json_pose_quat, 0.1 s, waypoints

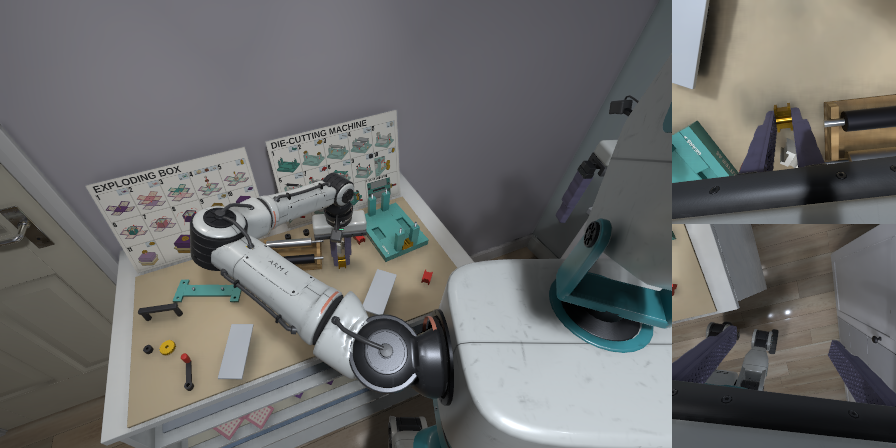R 379 -220 256, 0 0 -100, 2 -100 0, 128. L 442 319 25, 0 0 -100, -13 99 0, 21. Base. Camera -136 272 784, 68 6 -73, 3 -100 -6
{"right": {"position": [0.379, -0.220, 0.256], "rotation": [0.001, -1.000, -0.010, 0.002], "gripper": 0.128}, "left": {"position": [0.442, 0.319, 0.025], "rotation": [0.000, 0.063, -0.998, -0.002], "gripper": 0.021}, "base": [0.000, 0.000, 0.000]}

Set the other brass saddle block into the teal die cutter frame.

{"right": {"rotation": [0.008, -1.000, -0.010, 0.003]}, "left": {"position": [0.442, 0.319, 0.030], "rotation": [-0.001, 0.060, -0.998, 0.002], "gripper": 0.001}}
